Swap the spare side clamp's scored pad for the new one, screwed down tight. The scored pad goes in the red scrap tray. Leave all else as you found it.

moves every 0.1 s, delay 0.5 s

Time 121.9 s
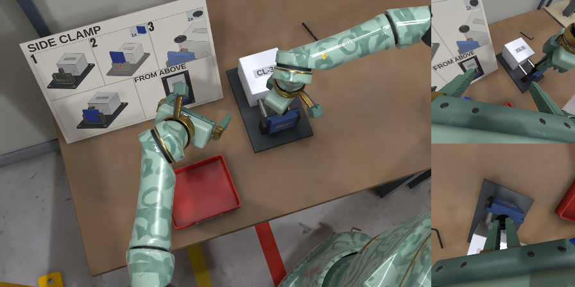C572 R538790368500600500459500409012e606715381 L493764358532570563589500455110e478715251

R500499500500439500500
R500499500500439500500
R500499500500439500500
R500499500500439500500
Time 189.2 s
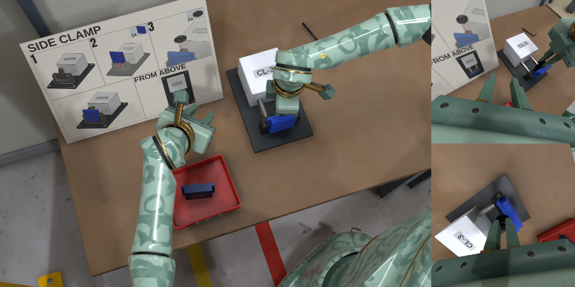C572 R538790368501600500475500403011e606715381 L492770357532571563589500455030e478723250

R499500500500560500500
R499500500500561500500
R499500500500561501500
R499500500500561501500
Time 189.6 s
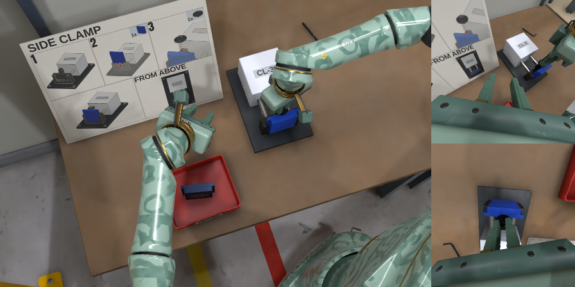C572 R538790368500600500408500460011e606718381 L492770357532571563589500455030e478723250

R500500500500557500500
R500500500500536500500
hold
R500500500500502500500
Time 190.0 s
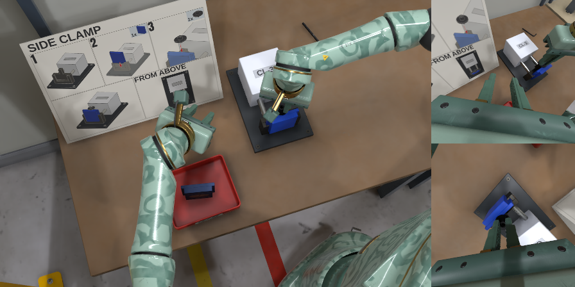C572 R538790368500600500411500546011e607722382 L492770357532571563589500455030e478723250

hold
R500500500500496500510
R500500500500475500509
R500500500500452500500
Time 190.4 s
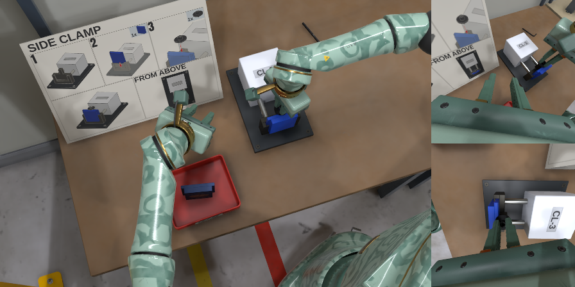C572 R538790368500600500448500586011e608724382 L492770357532571563589500455030e478723250

R500499499500441500500
R500499499500439500500
R500499499500440500500
R500499500500439501500
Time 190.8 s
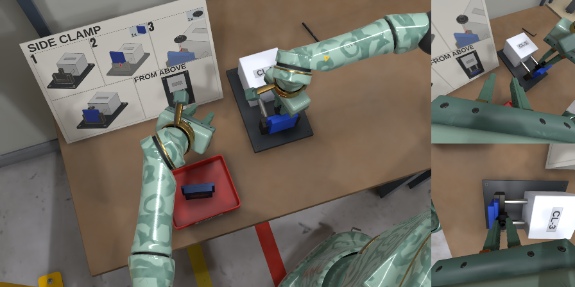C572 R537790368500600500437500577020e607724382 L492770357532571563589500455030e478723250

R501499500500439500500
R501499500500439500500
R500499499500440500500
R500500499500439500500
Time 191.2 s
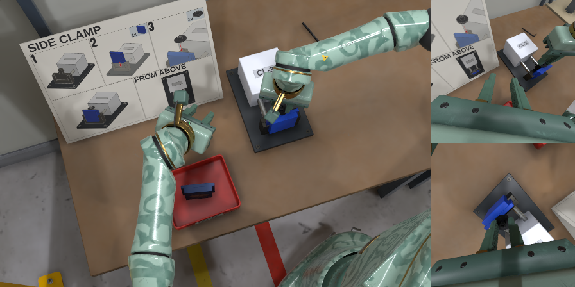C572 R537790368500600500400500500020e606720381 L492770357532571563589500455030e478723250

R500499500500439500500
R501499500500439500500
R501499500500439500500
R500499500500439500500
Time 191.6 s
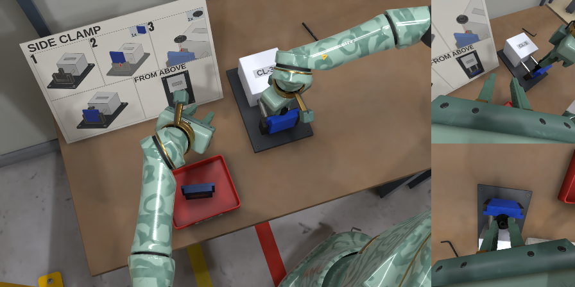C572 R537790368500600500437500422020e606716381 L492770357532571563589500455030e478723250

R500500499500439499500
R500500500500439499500
R500499500499439500500
R501499500499439500500
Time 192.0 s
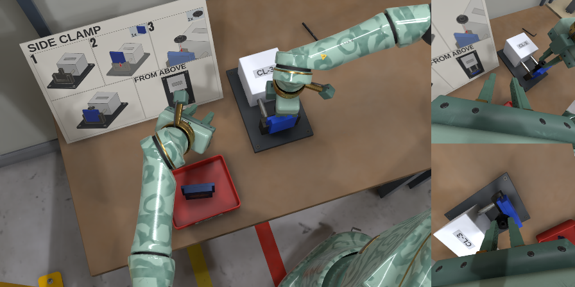C572 R537790368500600500523500403020e605713380 L492770357532571563589500455030e478723250

R501499499500440500500
R500499499500439500500
R500500500500439500500
R500500500500447500480
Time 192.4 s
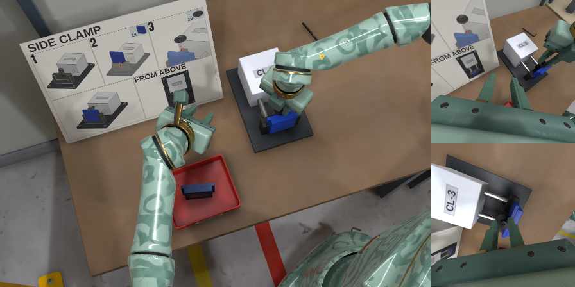C572 R537790368500600500591500458020e604711379 L492770357532570563589500455030e478723250

R501499500500489500500
R500499499500534500500
R500499499500557500500
R500499499500561500500
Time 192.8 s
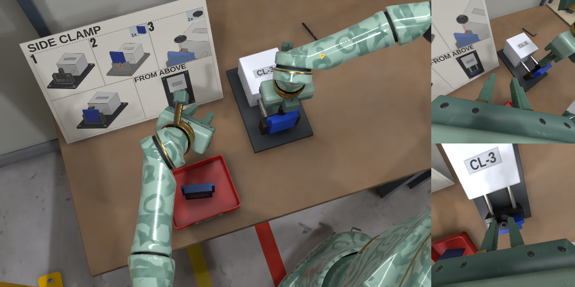C572 R537790368500600500590500544020e604709379 L492770357532570563589500455030e478723250

R500499499500562500500
R499499499500561500500
R499499499500562501500
R499499499501562501500
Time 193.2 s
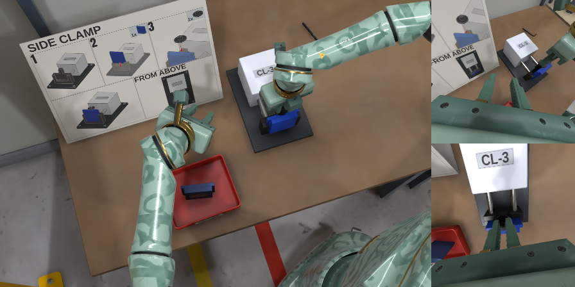C572 R538790368500600500598500521012e604710379 L492770357532571563589500455030e478723250

R499499499500561501500
R499499499500561501500
R499499499500561501500
R498499500500562500500
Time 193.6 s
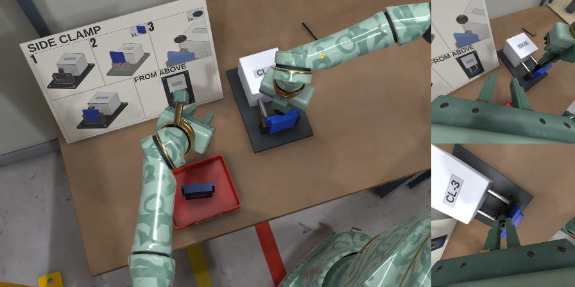C572 R538790368501600500577499436012e605712380 L492770357532571563589500455030e478723250

R498499500501561500500
R498499500501561501500
R499499500501562501500
R499499500500562501500
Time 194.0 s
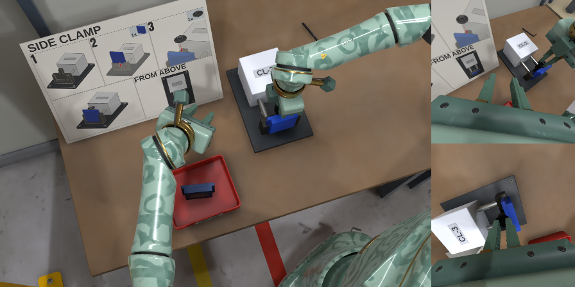C572 R538790368500600500497500400012e606714380 L492770357532571563589500455030e478723250

R499499500500562501500
R499499501501561500500
R499499501501561500500
R499499501500562501500
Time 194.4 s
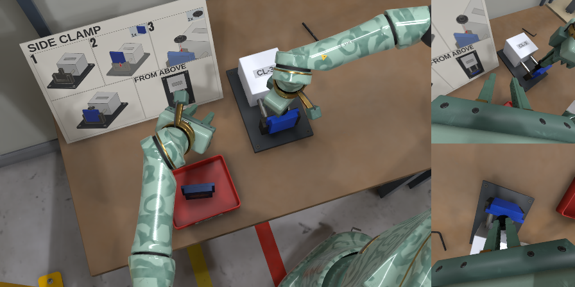C572 R538790367501600500420500440012e606717381 L492770357532571563589500455030e478723250

R500500501500562501500
R500500500500557500500
R500499500500536500500
hold
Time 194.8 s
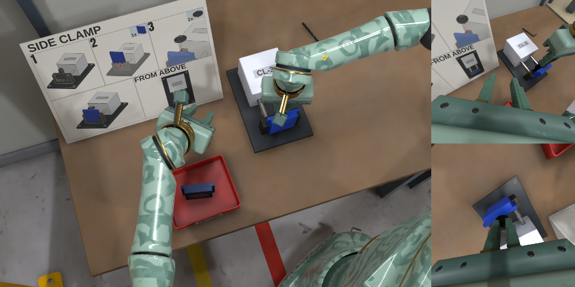C572 R537790367501600500403501525012e607721381 L492770357532570563589500455030e478723250

R500499500500502500500
hold
R500499500500496500510
R500499500500475500508
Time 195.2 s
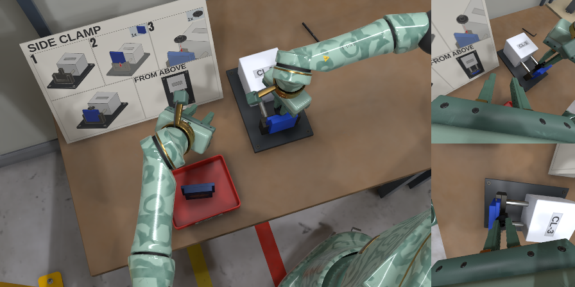C572 R537790368500600500447500585012e608724382 L492770357532571563589500455030e478723250

R501500500500453500500
R501500499500442500500
R500499499500439500500
R500499499500439500500
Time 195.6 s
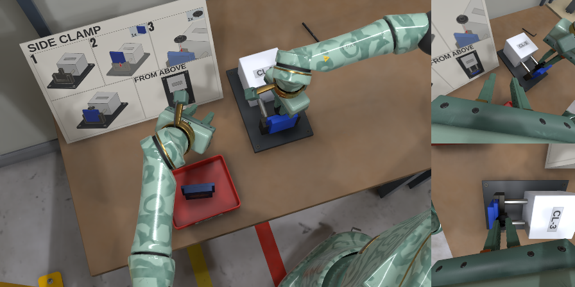C572 R537790368500600500447500585022e608724382 L492770357532571563589500455030e478723250

R500499500500439500500
R501500500500439500500
R501499500500439500500
R500499499500439500500
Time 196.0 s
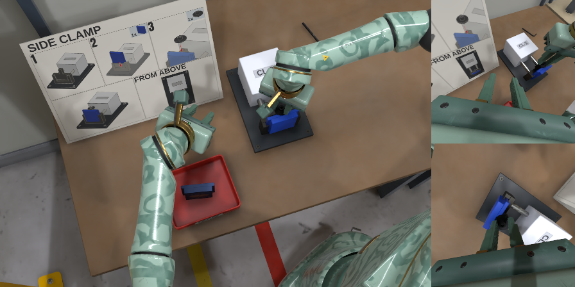C572 R537790368500600500403500523020e607721381 L492770357532571563589500455030e478723250

R500499499500439500500
R500499500499439500500
R501500500499440500500
R501500500500440500500
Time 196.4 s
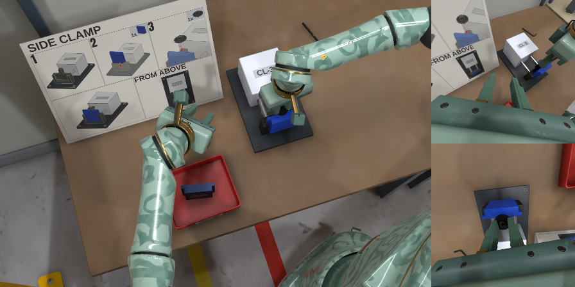C572 R537790368500600500422500438020e606717381 L492770357532571563589500455030e478723250

R500499500500439500500
R500499499500439500500
R500499499500447500480
R501499500500489500500
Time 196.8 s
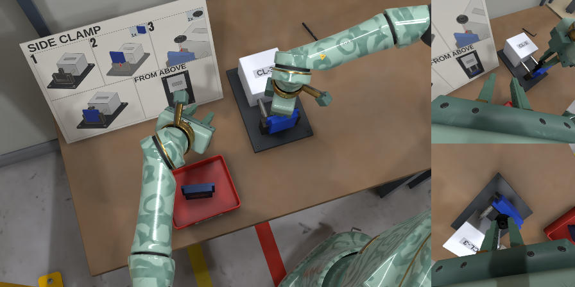C572 R537790368501600500500500400020e605714380 L492770357532571563589500455030e478723250

R501500500500534500500
R500500501500557500500
R500500501500561500500
R501499500500562501500
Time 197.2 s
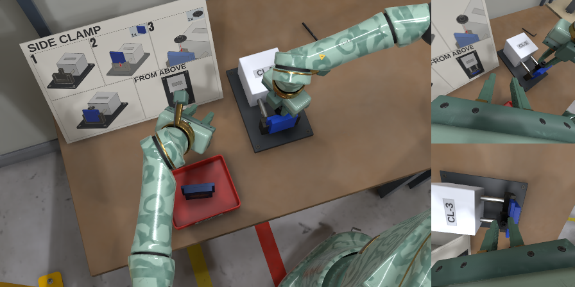C572 R537790368500600500576500435015e604712380 L492770357532571563589500455030e478723250

R501499500501561501500
R501499500500561500500
R501499499500561500500
R500499499500561500500
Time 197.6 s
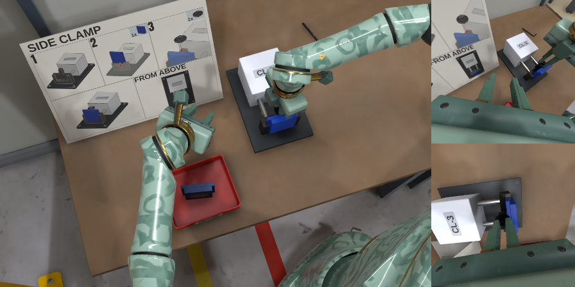C572 R537790368501600500520500402011e605714380 L492770357532571563589500455030e478723250

R500499499500561500500
R500500499500562500500
R500500499500562500500
R500500499500561500500
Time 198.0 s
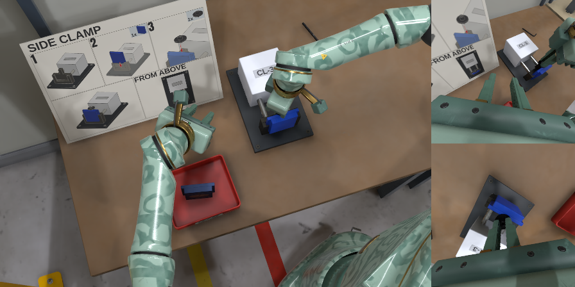C572 R537790368500600500435500424012e606716381 L492770357532571563589500455030e478723250

R499500499500561500500
R499500499500561501500
R499500500500557501513
R500500500500536500500
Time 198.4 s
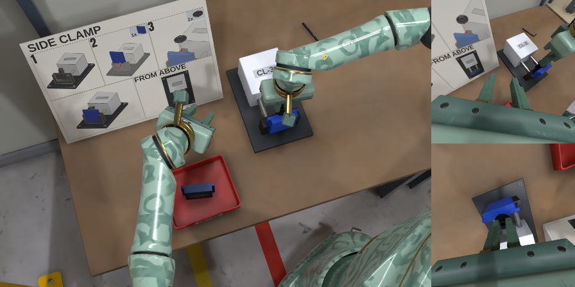C572 R538790368500600500400500504012e607720381 L492770357532571563589500455030e478723250

R500500500500513500500
hold
R501499500500500500500
hold
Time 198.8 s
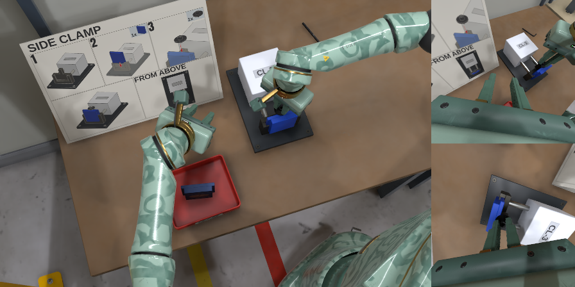C572 R537790368500600500439500579014e608724382 L492770357532571563589500455030e478723250

hold
hold
R500495499
R500489499
R500482499
